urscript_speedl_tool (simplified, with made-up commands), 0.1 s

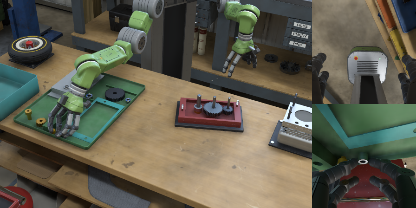R -327 946 1099, -41 79 -46, 75 0 -66, 18, tips 18 -17 146, 18 16 146, -18 17 146, -18 -17 146. L 395 953 1565, 0 100 0, -84 0 -54, 126, tips 18 74 147, 18 -74 147, -18 -74 147, -18 74 147. Base. Camera 984, 1 60 80, 100 -2 0

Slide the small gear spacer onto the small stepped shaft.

right: speedl(in_tool([0.000, 0.000, 0.000, 0.00, 0.00, 0.00]), a=5)
right: rq_move(217)
right: set_thumb([0.000, 0.000, 0.000])
right: set_index([0.000, 0.000, 0.000])
right: set_middle([0.000, 0.000, 0.000])
right: set_ring([0.000, 0.000, 0.000])
left: speedl(in_tool([0.000, 0.000, 0.000, 0.00, 0.00, 0.00]), a=5)
left: rq_move(0)
left: set_thumb([0.000, 0.000, 0.000])
left: set_index([0.000, 0.000, 0.000])
left: set_middle([0.000, 0.000, 0.000])
left: set_ring([0.000, 0.000, 0.000])
set_base([0.000, 0.000, 0.00])
